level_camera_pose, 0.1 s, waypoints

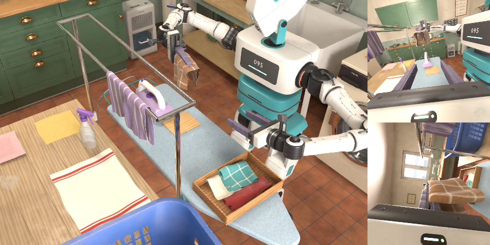R 14 818 1299, 41 3 -91, -1 100 3, 2. L 204 921 1085, -57 17 80, 82 3 58, 79. Base. Camera 2102, 0 66 76, 100 1 0
R504704575541503409499600503002 L551730521443517580582503558079 B500500500

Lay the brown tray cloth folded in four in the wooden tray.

R511710567550501413499600501005
